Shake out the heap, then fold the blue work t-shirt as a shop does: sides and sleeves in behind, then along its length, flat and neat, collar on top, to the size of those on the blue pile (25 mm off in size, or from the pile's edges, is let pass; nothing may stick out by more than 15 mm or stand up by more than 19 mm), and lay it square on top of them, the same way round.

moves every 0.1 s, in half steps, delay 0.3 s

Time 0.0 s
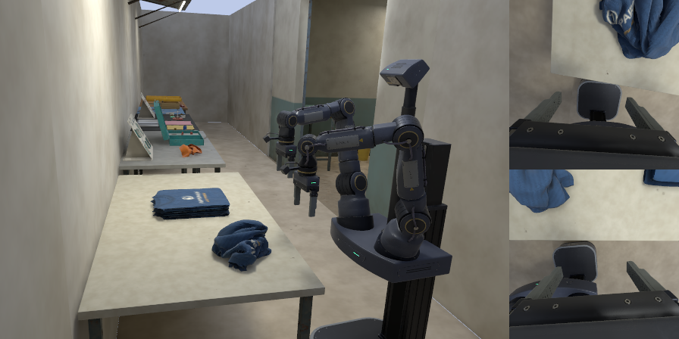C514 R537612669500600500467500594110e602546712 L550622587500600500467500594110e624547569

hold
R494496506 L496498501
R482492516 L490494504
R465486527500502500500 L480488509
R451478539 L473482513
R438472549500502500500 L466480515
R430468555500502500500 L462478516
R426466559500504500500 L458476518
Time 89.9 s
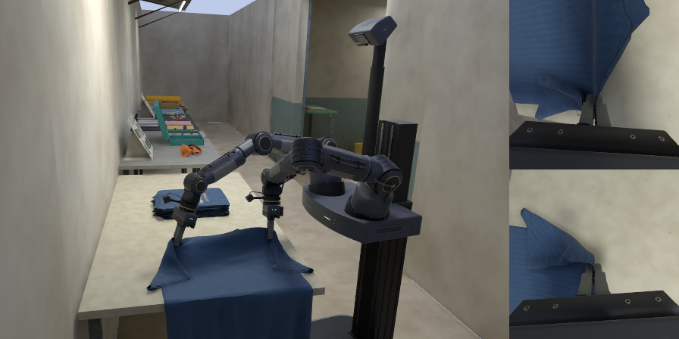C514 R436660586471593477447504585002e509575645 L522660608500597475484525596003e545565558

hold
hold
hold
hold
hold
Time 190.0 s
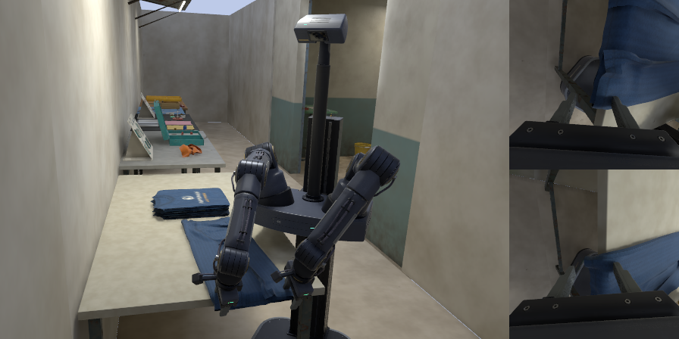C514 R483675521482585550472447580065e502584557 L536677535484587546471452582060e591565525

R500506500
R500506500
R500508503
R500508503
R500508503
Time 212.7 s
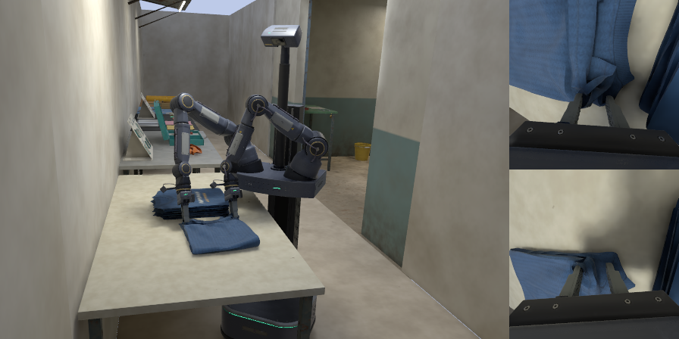C514 R433670662514591461470542586040e419548722 L484670682514591460470542586040e505545714

R495494520518500507500 L495496520517500505500
R495492520516500507500 L496494518516500507500
R495492520514500505500 L496492518514500505500
R495490520514500505500 L495490520514500505500
R495486517513500504505 L496486518514500505505
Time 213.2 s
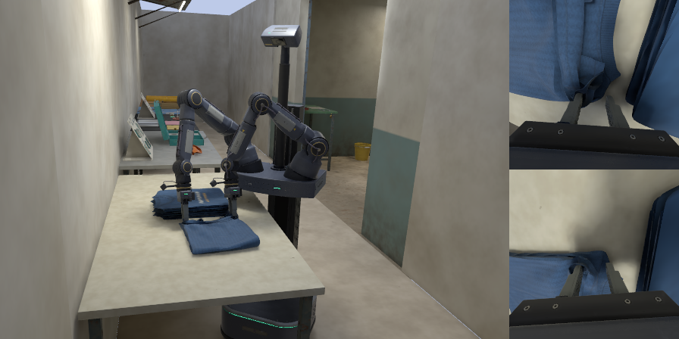C514 R431669666509596474468528591040e429542714 L483669686509596474468528591040e509542706

R496478516509500503500 L496478516
R499470513504500501510 L496470513504500501510
R501458504 L500458503500500500500
R504446493500500500510 L504446493500500500515
R508440483 L507440484
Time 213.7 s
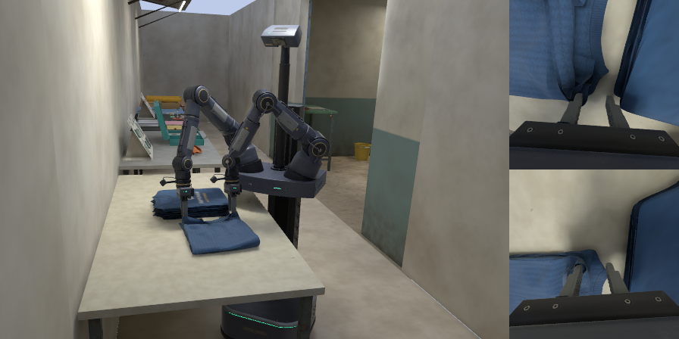C514 R429665671506598484467518593040e437537711 L481665691506598483467517593040e513538699

R511440477 L511442477
R511450474 L512452473
R510462476 L511462474
R507478484 L507478484
hold
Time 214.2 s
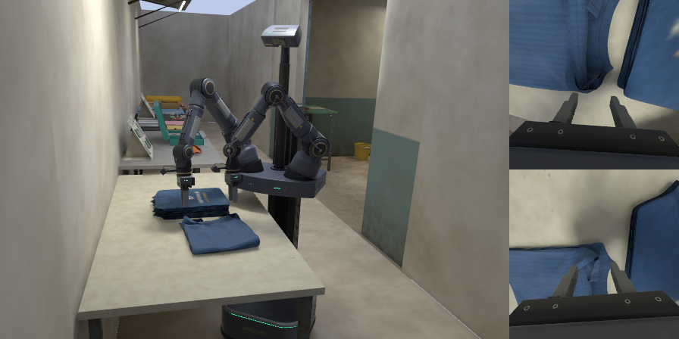C514 R431651667506598484468517593055e443528716 L483651687505599484467517593055e523530696

hold
hold
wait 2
R504500499501494501500 L506500500
R510500496501488501504 L508500497500500503500
R515498493503480503500 L513500496
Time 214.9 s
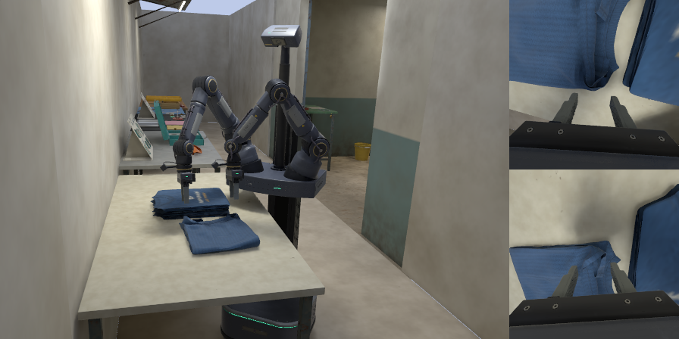C514 R432647664506598484467517593055e446526717 L483647684506599484467517593055e527527694

R518496490504476504508 L514500494501500504500
R522496486503470506500 L518498493502500507500
R525498486503468506503 L520498491502500507500
R525498488504466504500 L523498491500500506500
R524496487506466506504 L523498491500502506500
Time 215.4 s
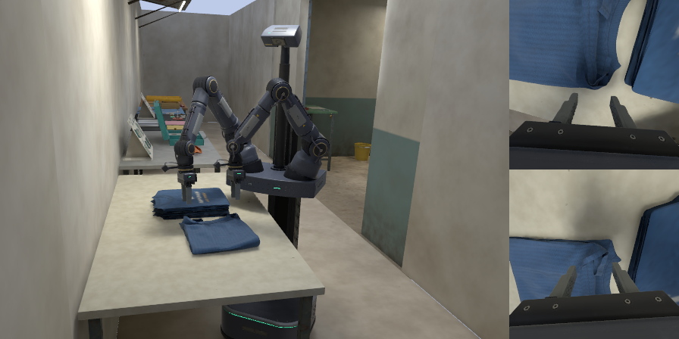C514 R434647663506599487456515588063e447526715 L485647683504599484467516593055e529526694

R522496486506464506500 L521498490502502507500
R524496484506466506503 L520498491503500506500
R525496486504466504500 L520500491503500506500
R524496487504466504504 L520498491502500507500
R522496486504466504500 L523498491502500507500
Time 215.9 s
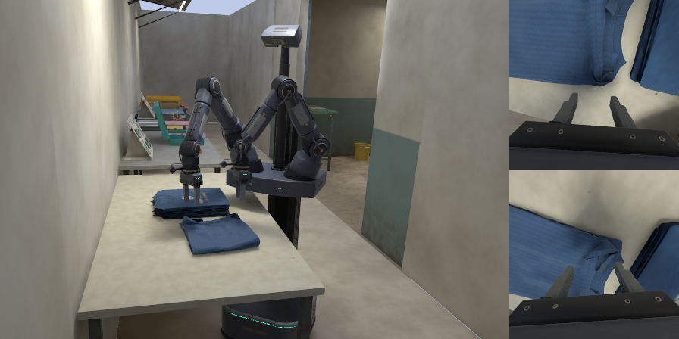C514 R440646659505600492431509571070e450527712 L490646681498599485467513593055e534523692

R524498484506466506504 L523498491500500506500
R524500487504464504500 L521498490500500506500
R525502491501464504503 L520498491502500507500
R528508494500466503500 L520498491502502507500
R533516498499466501504 L521500493503502506500
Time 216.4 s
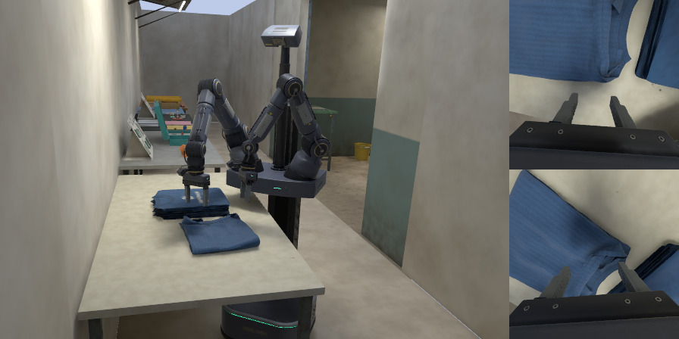C514 R446645655502600498412503547081e453529708 L496646678492599487466510594055e540521690

R533520498497466500500 L520500491503500506500
R531520500494466500503 L520498491500500506500
R534520500494464500500 L521498490500500506500
R533518501497466500504 L521498493502500507500
R533520501497466500500 L521498490502500507500
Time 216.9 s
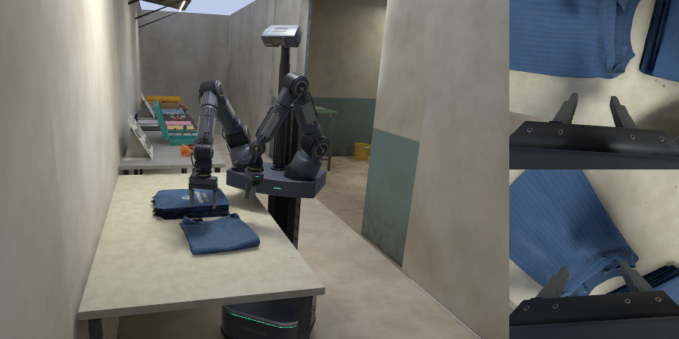C514 R453648653500600498401501517088e454530706 L501645675487598489467506594055e545519687

R534520500497464500504 L520498491502500507500
R533520501494464500500 L520498491502500507500
R531522500494468500500 L520498491
R524536501497476500500 L521498493501502504500
R516550501500484500500 L515498493501502504500
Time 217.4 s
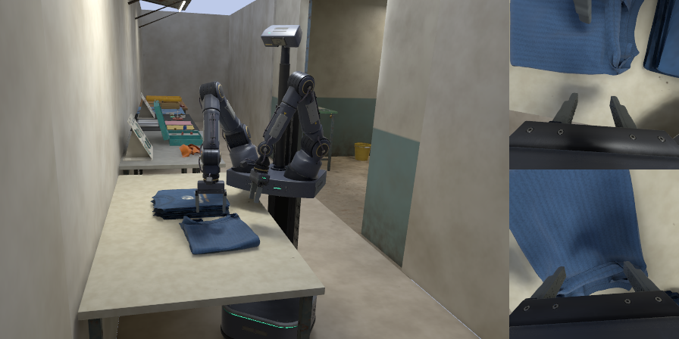C514 R461653653501600495401501485099e455533703 L506645673481598490466503594055e551518685

R507552501 L514500494501500504500
R501542501 L508500497
R499524501 L506500500500500503500
hold
L501500501
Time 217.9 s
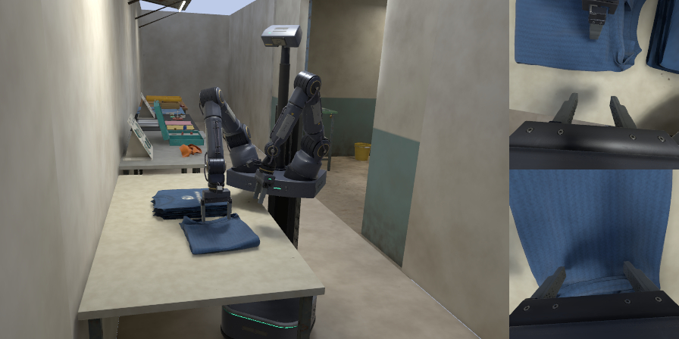C514 R467663652502600494406500467099e456539697 L510644670476597491467500594055e557517682

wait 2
R501502501
R501504501
R501508501
R501510501
R501512501
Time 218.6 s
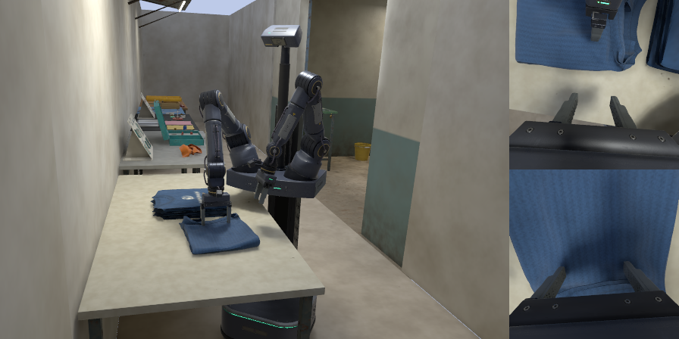C514 R466666652502600494406500467099e456541696 L511644670475597491467500594055e558517682

R500512503
R500510503
R501510501
R500510500
R501508501
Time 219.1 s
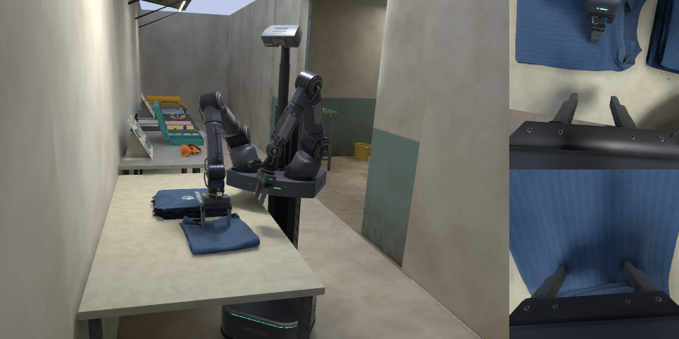C514 R466668652502600494406500467099e456542694 L511644670475597491467500594055e558517682

hold
hold
hold
R499500504
R497498509
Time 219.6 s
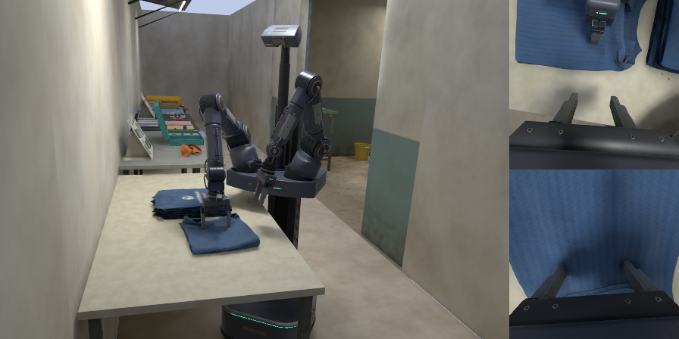C514 R467670652502600494406500467099e456544693 L511644670475597491467500594055e558517682

R496498513
R495498517
R493498521
R493500524
R492500523
R493502524
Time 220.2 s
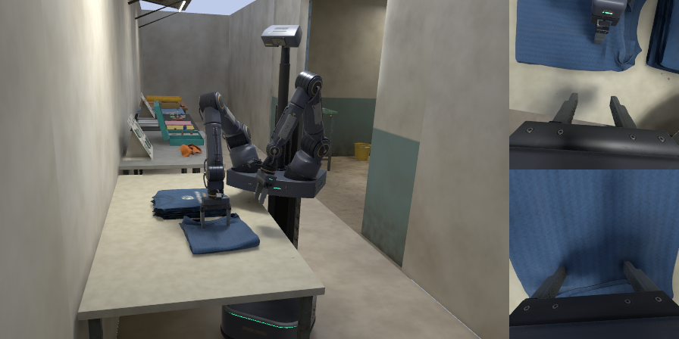C514 R466670655502600494406500467099e456543694 L511644670475597491467500594055e558517682

R492502523
R493502524
R493500524
R493500524
R492500523
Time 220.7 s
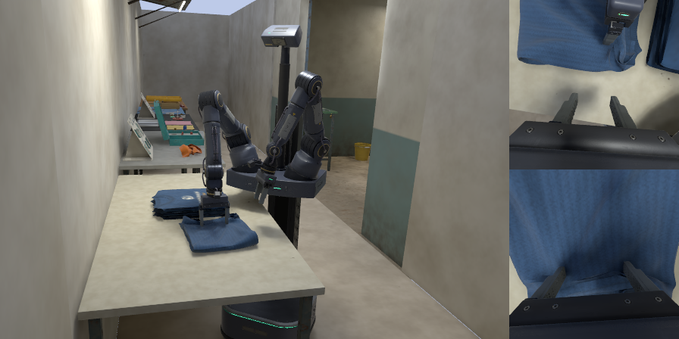C514 R463670661502600494406500467099e455541696 L511644670475597491467500594055e558517682

R493502524
R495502523
R495502523
R493502521
R493502521
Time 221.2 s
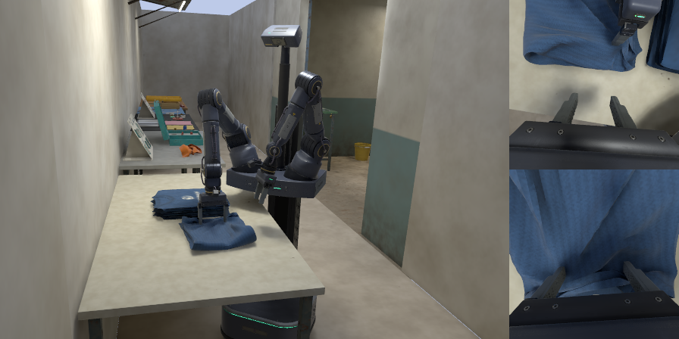C514 R462670666502600494406500467099e453539698 L511644670475597491467500594055e558517682

R495500517
R497500511
hold
R500500503
hold
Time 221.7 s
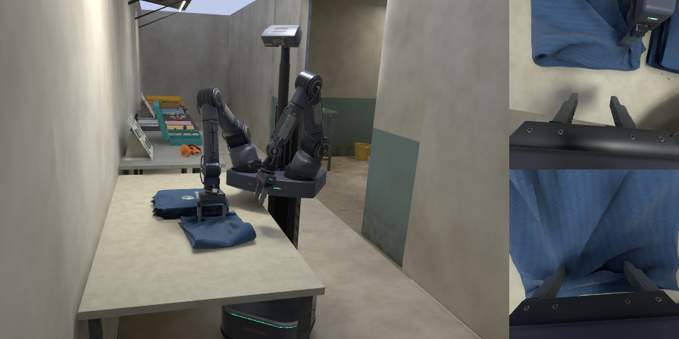C514 R460670671502600494406500467099e453538699 L511644670475597491467500594055e558517682

hold
R501486501 L503494494501500499504
R501470501 L504486487500500497511
R501448501 L505476477501500496500
R500434503 L507470473501500496519
R496422504 L508466466503500494500
R490416507 L508462463501500493515
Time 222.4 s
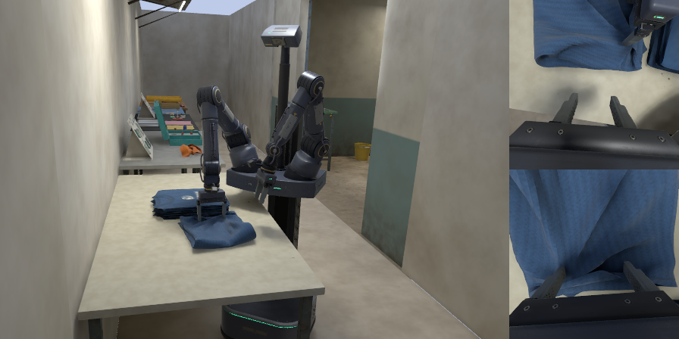C514 R460668671502600494406500467099e452536701 L511643668476597492467500594055e561517681

R482414510 L507460462501500493500
R479414513 L509460462501500493509
R478412514 L509458462503500491500
R480412514 L509458462504500493508
R480414514500500500500 L508460460503500494500
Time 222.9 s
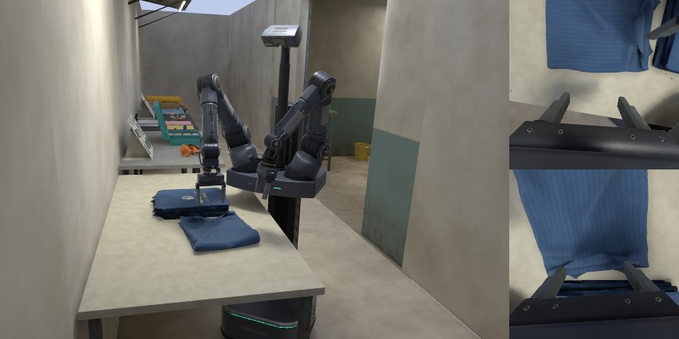C514 R458648672502600494406500467099e450523718 L513634660482598493467500594082e573517678

R479416513 L509462462501500493507
R480422512 L508464466501500493500
R483432512 L507466467501500493504
R487444510 L507472473
R490460507 L503482483500500497500
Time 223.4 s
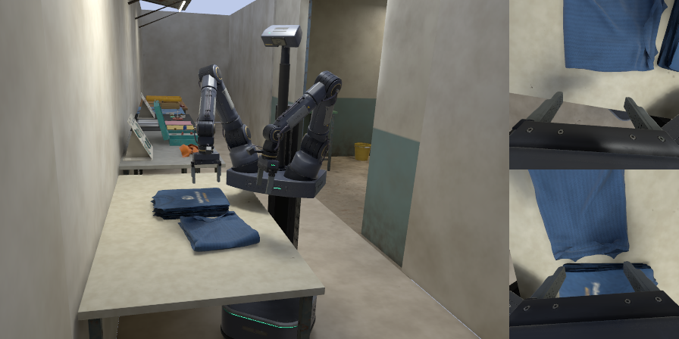C514 R452625676502600493406500467099e449514738 L515623649488599496467500594106e578517678

R496478504 L503490491
R499494501 L501498499
hold
hold
hold
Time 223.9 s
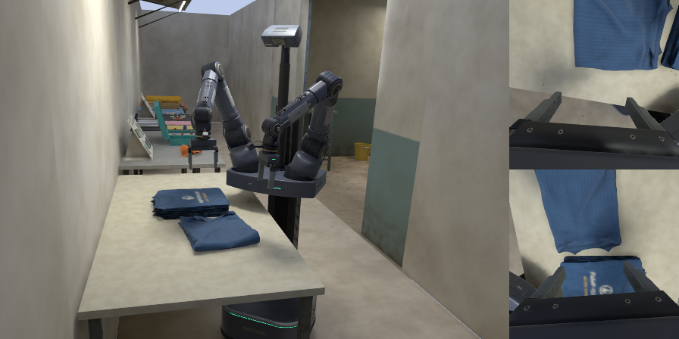C514 R449612678502600493406500467099e451512748 L516617643492600497467500594110e579517678

R500504494500494500500 L496506504
R501508487500488500503 L492512506501500499500
R500514477501482501500 L485518507
R500518472501476501504 L482522510
R498522465501470501500 L478528512
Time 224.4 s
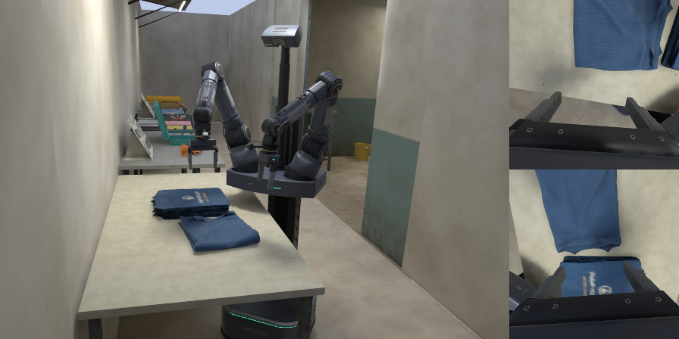C514 R449612677503600494407500464099e451512747 L516618644492600497467500594110e578517678

R500524463500468503500 L476530513500500497500
R499524460500466503500 L473532513
R499524460501466501503 L475532514500500497500
R499524460503466503500 L475530514501500499500
R499524460503466503500 L475530514501500499500
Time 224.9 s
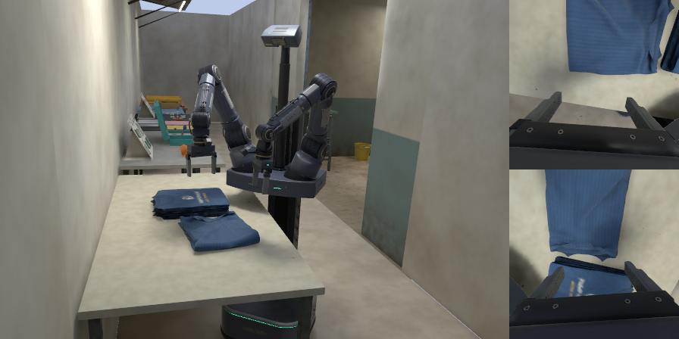C514 R449618668502600495418499443103e448515737 L510624646494600497467500595110e572520675

R499522460500466503500 L475530514500500497500
R498524462500466503500 L475532514500500497500
R499524460500466503500 L475532514
R499524460501466501504 L475532514501500499500e470522485
R498524462501466501500 L475530514
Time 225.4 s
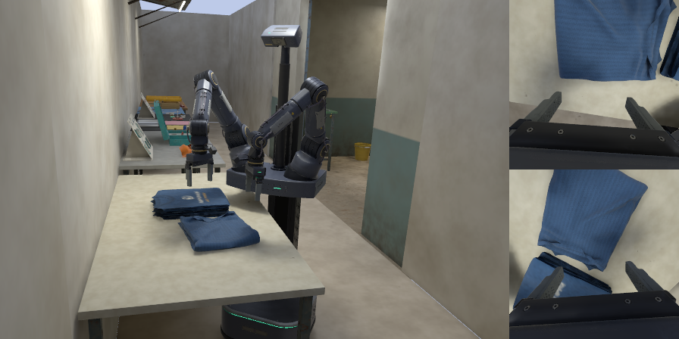C514 R448624657502600498439499421106e446521725 L503632649496600498467500594110e563523671

R498526467501466501500 L475530514500500497500
R498530476500466503500 L475530514
R498534484499466501500 L475532514501500499500
R500536489500466500500 L475532514501500499500
R498536490500468500500 L476530513
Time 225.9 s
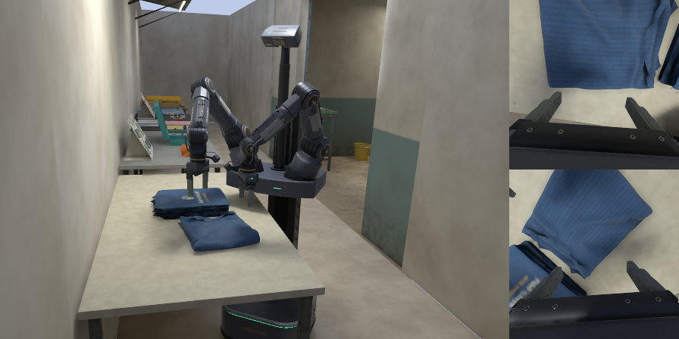C514 R448630648500600500466501406110e444529714 L496640652498600499467500594110e554528668

R497538492500466500500 L479534513500500497500
R498538493497466500500 L483534509
R497538492497466500500 L487538507
R497538492500468500500 L493538504
R498538490500466500500 L497540503
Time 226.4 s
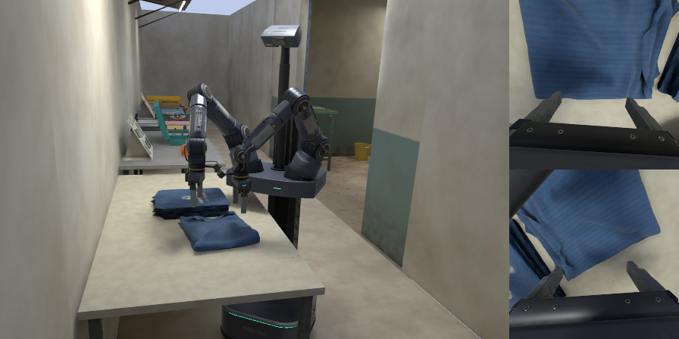C514 R447640644500600501497501400110e441536709 L490649655500600500467500594110e545534667

R498540493500468500500 L500542503
R497548494499472501500 L500542503
R499560496500480500500 L501542501
R500572497500488500500 L501540501
R500572500 L501536501
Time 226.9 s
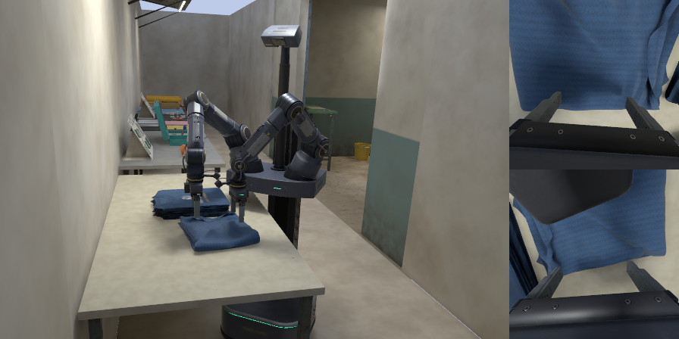C514 R446650642500600500526500403110e438544704 L488659656500600500467500594110e538540665

R501564501 L501528501
R501544501 L500518500
R501522501 L501510501
R501508501
R501500501
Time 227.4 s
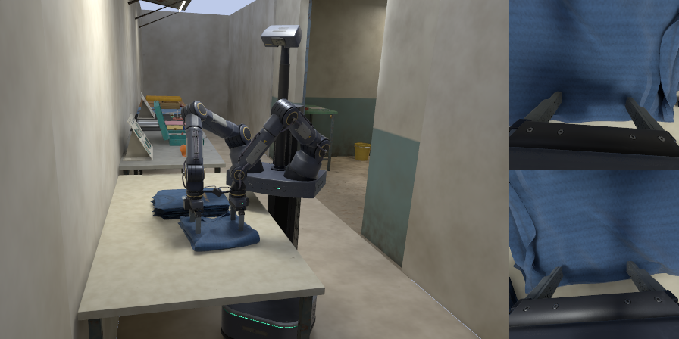C514 R446667641500600500533500406110e436554698 L488668656500600500467500594110e534546664

hold
hold
R501504501 L501504501
R501510501 L501510501
R501510501 L501510501
R501508501 L501508501
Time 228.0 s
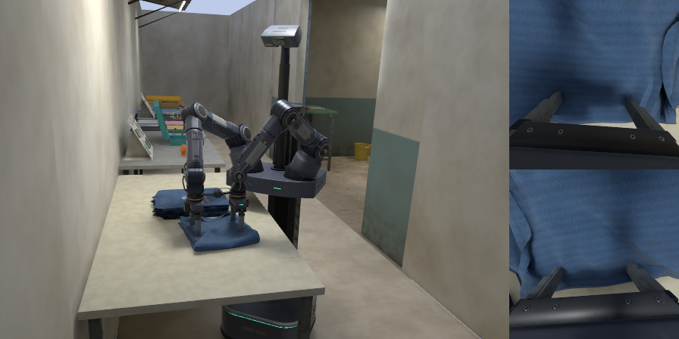C514 R446669641500600500533500406110e436556697 L488669656500600500467500594110e533547663

hold
R500504500 L501504501
hold
L501504501
hold
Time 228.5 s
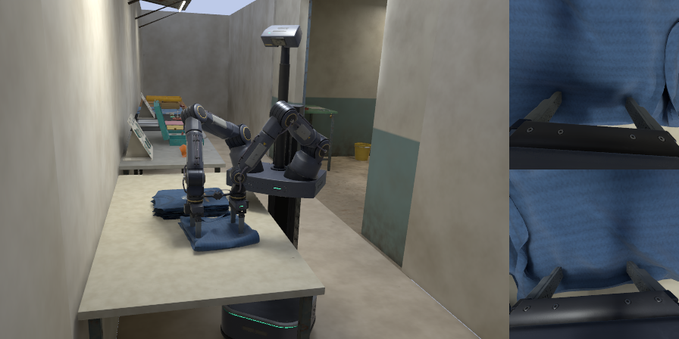C514 R446671641500600500533500406110e436557696 L488671656500600500467500594110e533548663

R501502501
hold
hold
hold
L500502500
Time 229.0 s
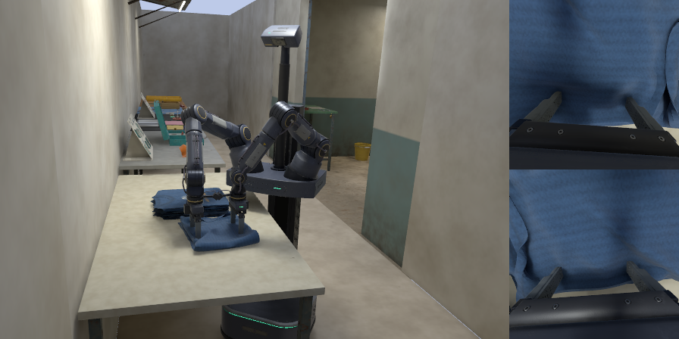C514 R446671641500600500533500406110e436558696 L488671656500600500467500594110e533548663

R503502497 L503502497
R506504491 L506502491
R508502489 L508502489
R511502486 L510504484
R511502483 L510502484
R511504483 L511502483
R508502486 L510502484
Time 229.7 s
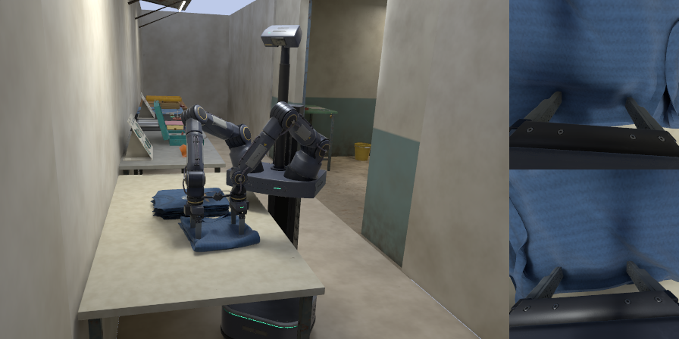C514 R446672640500600500533500406110e437559695 L489672654500600500467500594110e533549662

R508502489 L508504486
R507502490 L507502490
R507502493 L507502493
hold
hold
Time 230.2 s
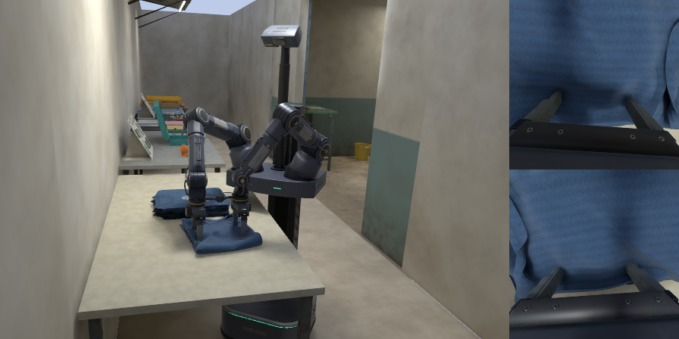C514 R449672635500600500533500406110e439561693 L491672650500600500467500594110e536550660

hold
hold
R501504501 L501504501501498499500
R501504501499502501500
R503504506499504501500 L507504501501502499500
R507504510500506500500 L513504501500506500500
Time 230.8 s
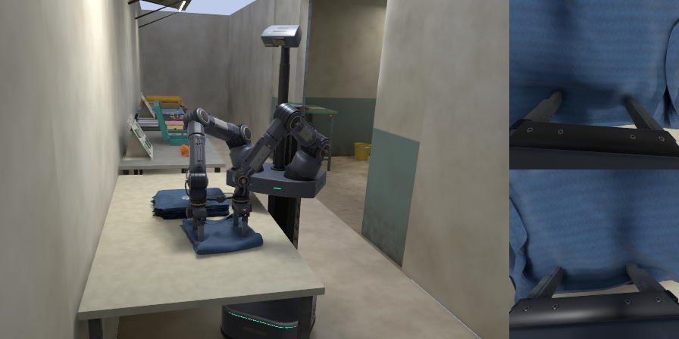C514 R449672634500600500533500406110e440562692 L492672649500600500467500594110e537550660

R513504515500510500500 L521506498500512500500
R520504520500514500500 L527504498500514500500
R526504525500518500500 L532504495500518500500
R527506527500520500500 L535506492500520500500
R529506525501522499500 L537506491500520500500
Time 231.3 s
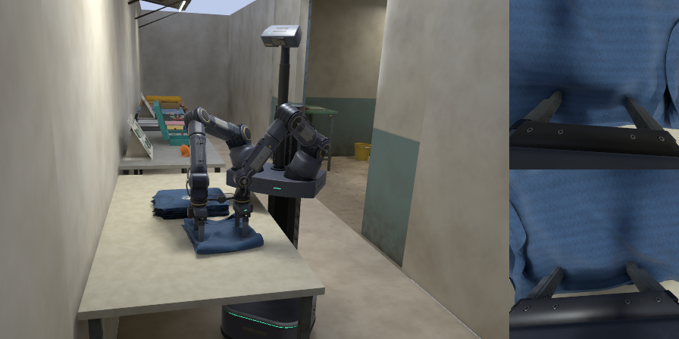C514 R451672635500600499529500404110e441560692 L494672649500600500471500596110e538550659

R529506525501522499500 L538504492501520499500
R531506528501520499500 L535504492501520499500
R533506526500520500500 L535506492501520499500
R531506525500520500500 L534504491500520500500
R531506525500522500500 L534504491500520500500
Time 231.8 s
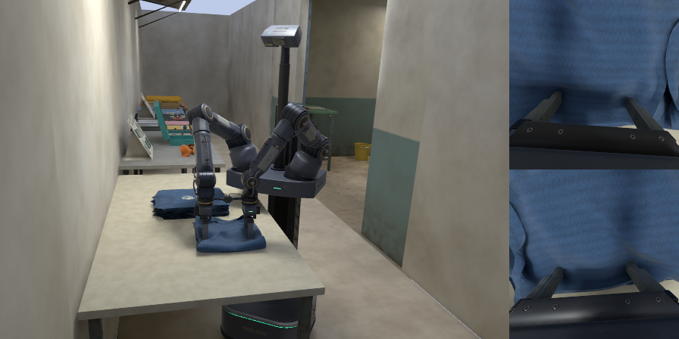C514 R457672640500600499512499401110e444556692 L502672647500600500487500599110e544549656

R531506525501520499500 L531506491500520500500
R533506526501522499500 L531504491501522499500
R533506524500522500500 L531504491501522499500
R534506525500522500500 L531506488500520500500
R533506524500520500500 L528506488500520500500
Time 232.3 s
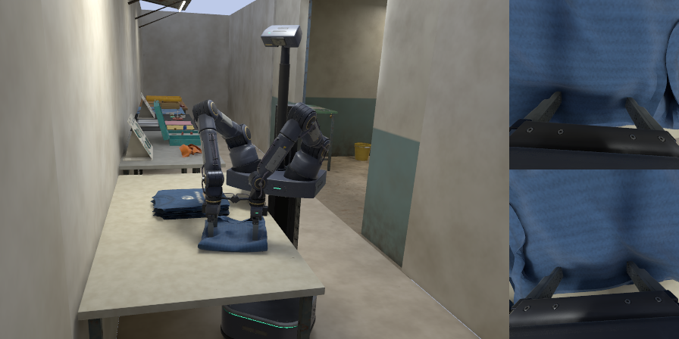C514 R464672646499600499494499400110e450551691 L509672644500600500505500600110e551548653

R534506522501520499500 L528504488501520499500
R534506522501522499500 L528504488501520499500
R533506521500522500500 L527506487500520500500
R533504521500520500500 L524506487500522500500
R534506519500520500500 L524504487501520499500
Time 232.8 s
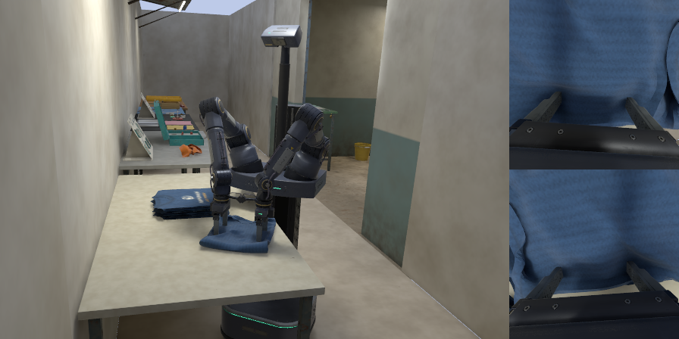C514 R472672651499600500477499403110e457548690 L516672641500600501523499597110e558548651

R531506517500520500500 L521504487500520497500
R528504514500518500500 L518506487499518499500
R524506512500514497500 L514506491500514500500
R519506510499510499500 L513504493500510500500
R510506507500506500500
